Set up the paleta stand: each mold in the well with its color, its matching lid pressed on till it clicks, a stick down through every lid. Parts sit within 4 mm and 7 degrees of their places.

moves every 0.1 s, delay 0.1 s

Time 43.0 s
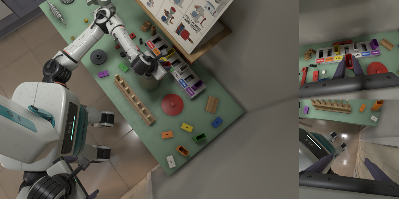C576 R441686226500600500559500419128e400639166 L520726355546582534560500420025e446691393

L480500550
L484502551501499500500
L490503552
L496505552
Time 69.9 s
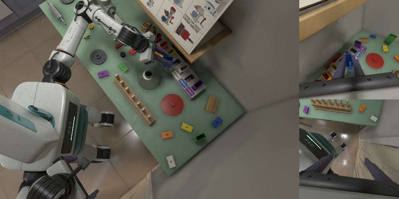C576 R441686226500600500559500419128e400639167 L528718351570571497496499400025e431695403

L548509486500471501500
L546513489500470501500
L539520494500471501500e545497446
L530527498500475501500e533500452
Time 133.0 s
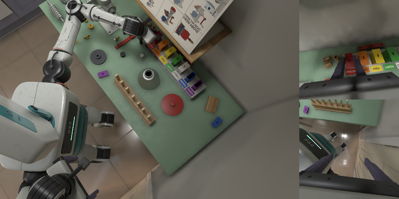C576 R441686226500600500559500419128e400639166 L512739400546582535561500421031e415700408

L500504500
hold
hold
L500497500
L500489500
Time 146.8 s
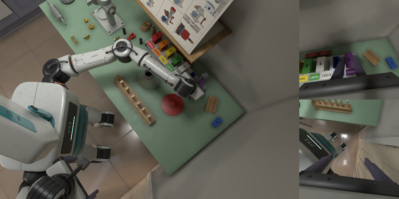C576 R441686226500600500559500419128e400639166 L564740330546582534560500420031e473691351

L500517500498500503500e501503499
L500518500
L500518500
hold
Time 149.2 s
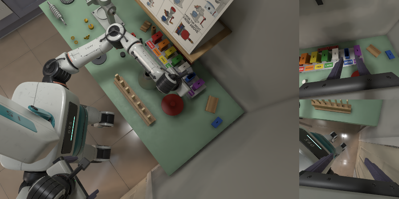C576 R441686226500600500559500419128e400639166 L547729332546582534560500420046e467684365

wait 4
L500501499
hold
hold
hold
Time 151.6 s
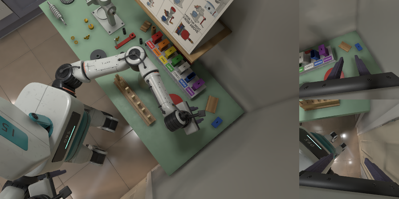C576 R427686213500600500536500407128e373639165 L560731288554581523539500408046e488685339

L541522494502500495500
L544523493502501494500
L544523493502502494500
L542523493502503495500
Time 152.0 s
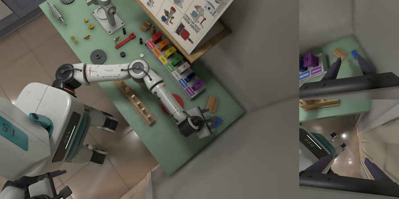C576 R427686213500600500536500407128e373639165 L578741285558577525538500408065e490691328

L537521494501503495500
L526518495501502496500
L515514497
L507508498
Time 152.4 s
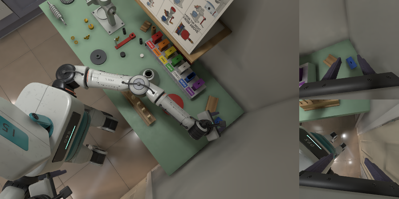C576 R427686213500600500536500407128e373639165 L592750283563574524536501407065e489699312

hold
hold
hold
L501513500500500499500
L501525499
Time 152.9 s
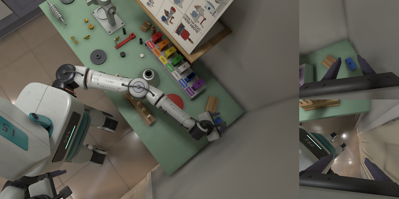C576 R427686213500600500536500407128e373639165 L592751283563573524535500406065e489700311

L501527499
L501519499
L500512500e500502496
Le500499499
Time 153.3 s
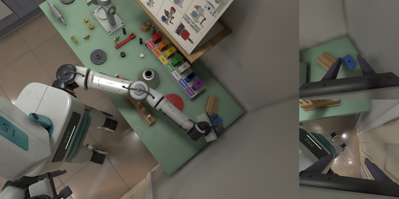C576 R427686213500600500536500407128e373639165 L593761283564573524535500407065e489705310

hold
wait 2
L500500500500500500460
L500500500500500500460
L500500500500500500460
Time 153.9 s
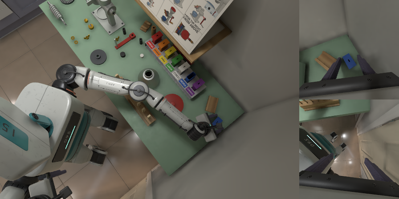C576 R427686213500600500536500407128e373639165 L593762283564573524535500406065e489705309

hold
L500500500500500500461
hold
hold
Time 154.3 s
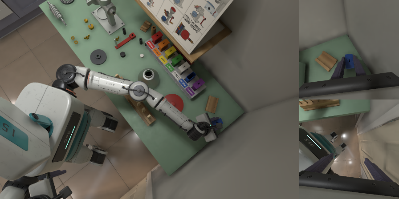C576 R427686213500600500536500407128e373639165 L593762283564573524535500406031e489705309

hold
L499495502500499500500
L497485506
L491475515500498500500
L483470527500496500500
L477468535500494499500
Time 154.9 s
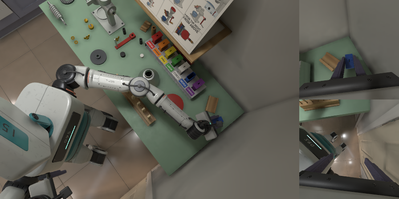C576 R427686213500600500536500407128e373639165 L591756286564573526537500407031e490701316

L475467538500494499500e498477548
L474467538500494500500
L474468538500493501500
L474472539501493501500
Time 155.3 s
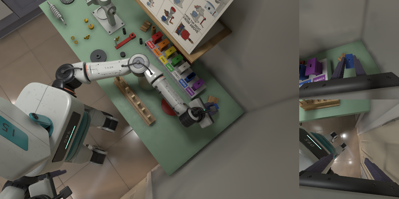C576 R427686213500600500536500407128e373639165 L581742301563571530544499410031e489692338

L473476542501492501500
L472483546500492501500e486492537
L472490548499493501500e483494539
L472496547500494502500
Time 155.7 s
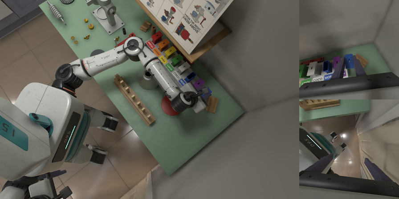C576 R427686213500600500536500407128e373639165 L569731319559572537554499416031e484688354

L473499545500495502500
L477502537500496501500
L484505526
L491505514500498501500
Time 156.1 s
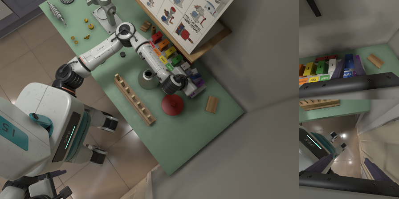C576 R427686213500600500536500407128e373639165 L557730340555573541560499420031e474689373

L497503505
hold
hold
hold
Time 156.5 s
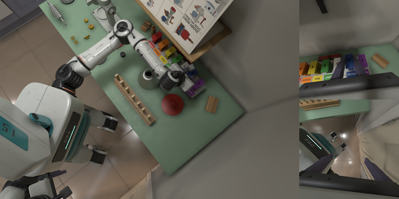C576 R427686213500600500536500407128e373639165 L556731342554573541561500421031e474690373

L502504501
L503509502501499499500
L503512501
L501513500
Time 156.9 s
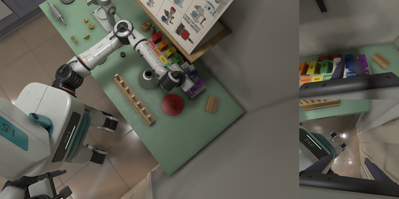C576 R427686213500600500536500407128e373639165 L557734343554572543562500421031e474691373

L500511500
L500508500
L500506500
L500504500
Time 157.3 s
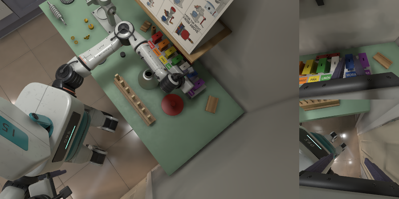C576 R427686213500600500536500407128e373639165 L557738342554572543562500421031e474692373

L500502500
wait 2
L500506500499500501500
L500510500498500502500e500500500
L500514500498500503500e500500500
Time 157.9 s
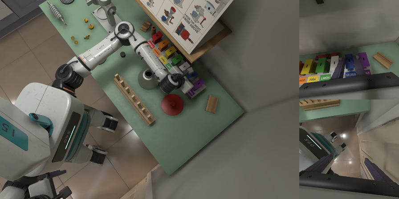C576 R427686213500600500536500407128e373639165 L557739342555572542562500421031e474692373

L500518500498500504500e501502499
L500519500
L499521500498500504500
hold
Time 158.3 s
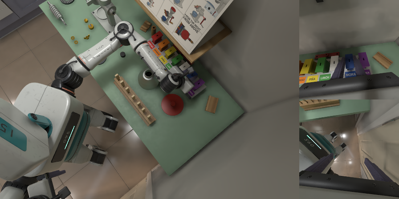C576 R427686213500600500536500407128e373639165 L557739342554573542562499421031e474692373

hold
L500511501500501502500
L500503501501500501514
L500501501501500501500
hold
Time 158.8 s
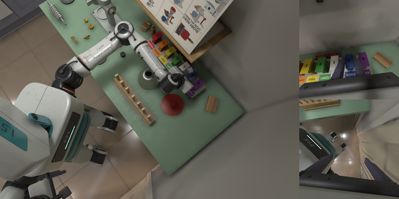C576 R427686213500600500536500407128e373639165 L557739342555572542562499421031e474692373

hold
hold
hold
L500498500
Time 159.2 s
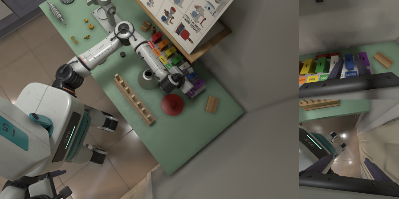C576 R427686213500600500536500407128e373639165 L557740343554573542562500421045e474692373

L500490500
L499483498
L492483490500502499500
L483486481500503499500
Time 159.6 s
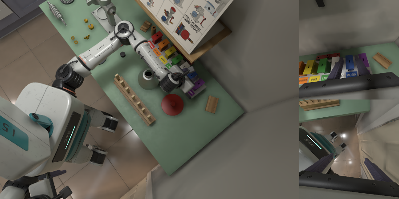C576 R427686213500600500536500407128e373639165 L557736342554573542561500421045e474691373

L475490472501504499500e501492497
L469493465501505499484
L467495462501505499500
L466496461501505499500
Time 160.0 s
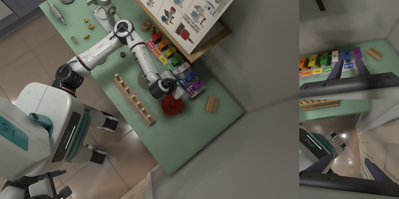C576 R427686213500600500536500407128e373639165 L544730329559571539555500417045e475688370

L466497462501503498500e511488478
L466496462501500498500e511474471
L465496463502497498500e511466462
L464496465502494499500e508462454
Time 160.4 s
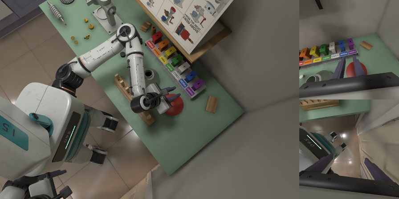C576 R427686213500600500536500407128e373639165 L529728312563568538553499415029e480678358

L463496467501494499500e503461452
L463495468501495499500e497461451
L464497470501496499500e491461451
L467498472501497499500e485464454
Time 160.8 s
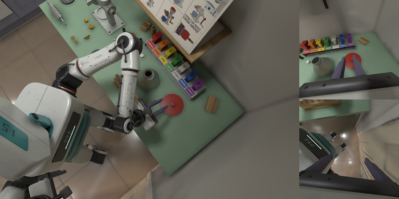C576 R427686213500600500536500407128e373639165 L515727299561565545559500419029e480665342

L475501479e485473465
L484504487e488483477
L492503494e494492489
hold
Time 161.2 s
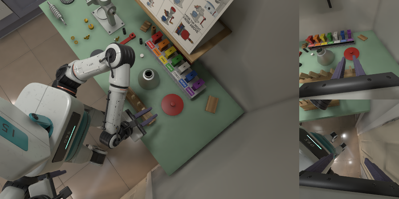C576 R427686213500600500536500407128e373639165 L504727290561564547561500421029e474653326

hold
L501501500500500500500
hold
L500502500
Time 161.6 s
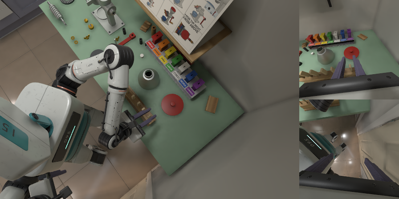C576 R427686213500600500536500407128e373639165 L503727290561564547561500421029e474653325

L500510500e498498494
L500519499e497497488
L500524499500499500500e501502486
L500526499
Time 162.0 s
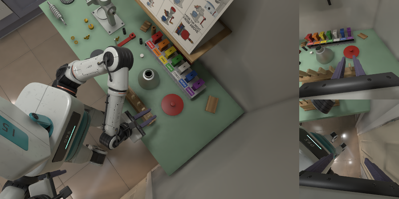C576 R427686213500600500536500407128e373639165 L503731290561564547561500421029e473652322

L501522500
L500515500
L500508500
hold
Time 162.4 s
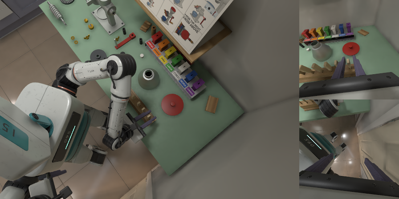C576 R427686213500600500536500407128e373639165 L503741289560564548562500421029e476656318

L500501500
L500500500500500500477
hold
hold
hold
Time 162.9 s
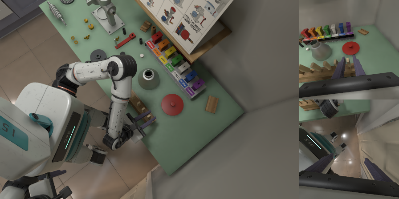C576 R427686213500600500536500407128e373639165 L503742289560564548562500421029e476656318

hold
hold
L500498500
L500487500500500500497
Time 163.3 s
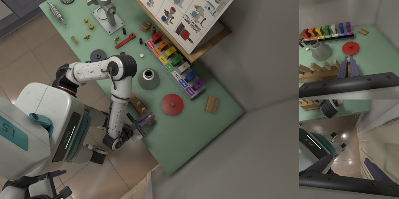C576 R427686213500600500536500407128e373639165 L503742289560564548562500421009e476656318

L500475500
L500472500
L501475500
L504479503
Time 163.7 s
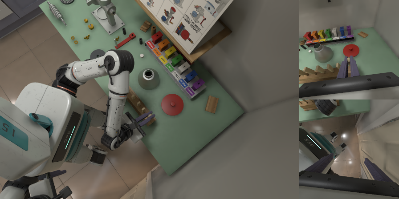C576 R427686213500600500536500407128e373639165 L503733289561564547562500421009e473652321

L508483506500500500500
L515485511e495494517
L523486515
L532486521
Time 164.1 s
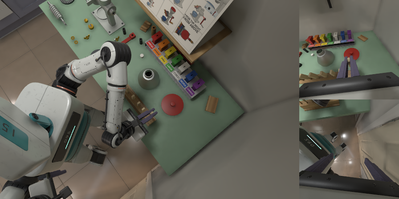C576 R427686213500600500536500407128e373639165 L507725292560564547562500421009e471649328

L538488526
L541488528
L541488528e497505527
L542489528500501499500e497505524
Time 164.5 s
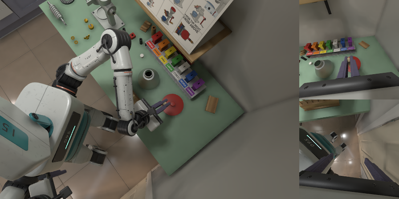C576 R427686213500600500536500407128e373639165 L523719302560564547562500422009e471651340

L542490527e499507520
L542491527e504514519
L543493527e508521519
L543496528500501500500e509525518
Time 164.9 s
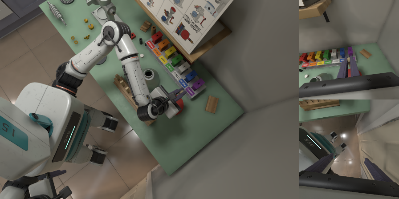C576 R427686213500600500536500407128e373639165 L544714316560564547562500421009e472658352

L541498529e507521514
L538500528e506516510
L534501524e507517507
L525503517e506514504
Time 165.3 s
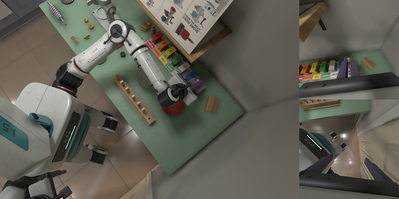C576 R427686213500600500536500407128e373639165 L559714327560565547561500421009e475664356

L516504510
L507502504
hold
L500500500
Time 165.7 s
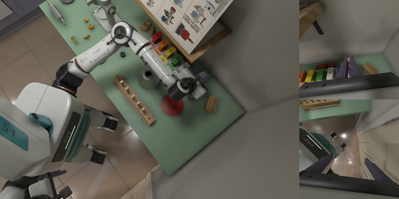C576 R427686213500600500536500407128e373639165 L567715333561565547561500421009e476668357

hold
hold
L500502499
L500504499
L500507499
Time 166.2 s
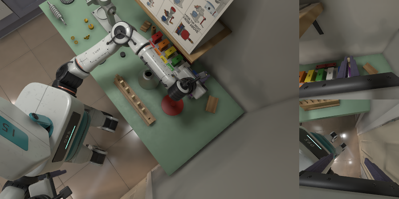C576 R427686213500600500536500407128e373639165 L567716333561564547561500421009e476668357

L500509500
hold
hold
L500505500
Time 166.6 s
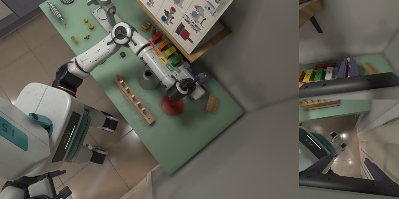C576 R427686213500600500536500407128e373639165 L567717332561564547561499421009e477669357

hold
L500504501
L500500501
L500495500
L500494500
hold
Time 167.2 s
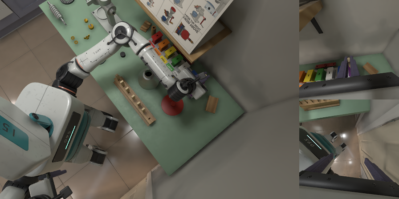C576 R427686213500600500536500407128e373639165 L567716332561564546561500421009e477669357

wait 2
L500501500
L500502500501500500500
L500506501
L500509500
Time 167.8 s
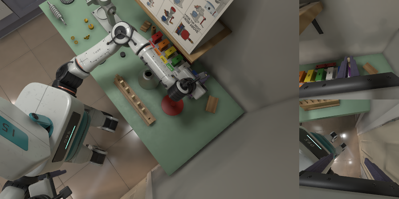C576 R427686213500600500536500407128e373639165 L567716332561564547561500421009e477669357

hold
L500505500
L501505500
hold
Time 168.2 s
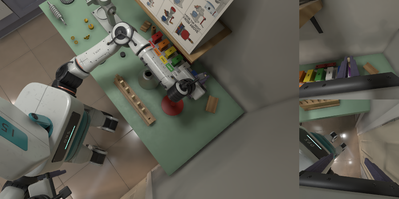C576 R427686213500600500536500407128e373639165 L567717332561563547561500421009e477670357

L501504500
L501500500
L500496500
L500495500
L500496500
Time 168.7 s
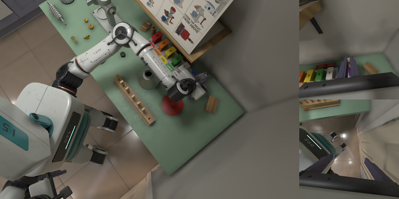C576 R427686213500600500536500407128e373639165 L567716332561564547561501421009e477669357

hold
hold
L500501500
L500502500
L500506500
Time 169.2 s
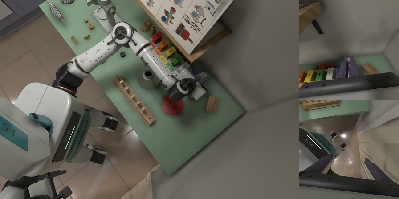C576 R427686213500600500536500407128e373639165 L567716332561564547561501421009e477669357

L500508500
L500506500
hold
hold
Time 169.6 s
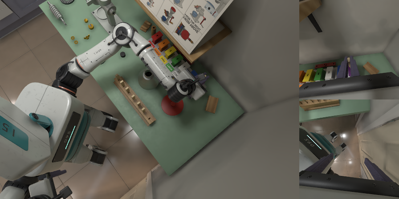C576 R427686213500600500536500407128e373639165 L567719332561564547561501421009e477670357

hold
hold
hold
L500499500
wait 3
L500510500e500501501
L500520500e501504501
L500525500
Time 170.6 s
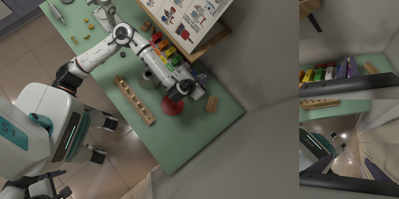C576 R427686213500600500536500407128e373639165 L567720332561564547561500421009e477670357

L500525500
L500521500e504516505
L500516500499500500515
L500509501
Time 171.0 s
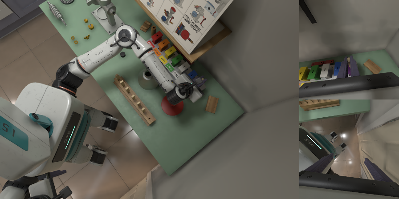C576 R427686213500600500536500407128e373639165 L567730332561564547561501421009e479675358

L500502500
hold
L500498500
L500487500
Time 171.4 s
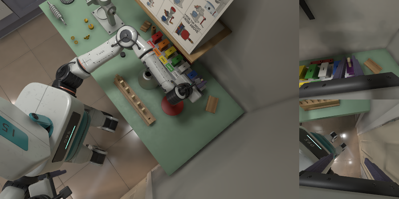C576 R427686213500600500536500407128e373639165 L567732333561564547561500421024e479677358

L500475500
L499473499
L495477498
L483485492
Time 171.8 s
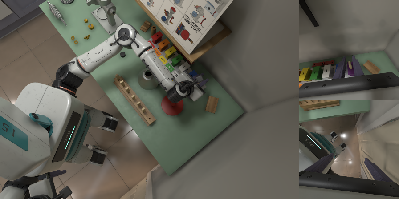C576 R427686213500600500536500407128e373639165 L567724332561564546561500421024e478674359

L470493486e494490503
L461499481
L456502479501500500506
L454504478
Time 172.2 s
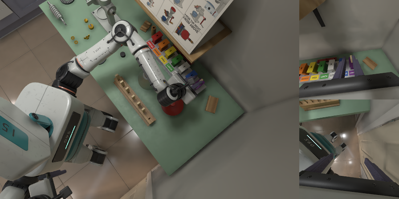C576 R427686213500600500536500407128e373639165 L555720327561564546561500420024e476671360

L454505478500499500500
L454505477e501491489
L453506477e499484484
L453505477e498479480
